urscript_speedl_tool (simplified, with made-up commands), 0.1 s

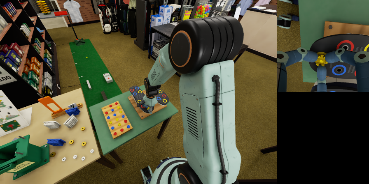R 76 641 399, 0 100 -1, -8 1 100, 18, tips 0 -19 133, 13 6 133, -16 7 130. Base. Camera 773, 0 76 66, 100 0 0

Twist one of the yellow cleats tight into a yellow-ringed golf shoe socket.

speedl(in_tool([-0.002, 0.004, 0.001, 0.00, -0.02, 2.09]), a=5)
rq_move(249)
set_thumb([0.000, 0.000, 0.000])
set_index([0.000, 0.000, 0.000])
set_middle([0.000, 0.000, 0.000])
set_base([0.000, 0.000, 0.00])
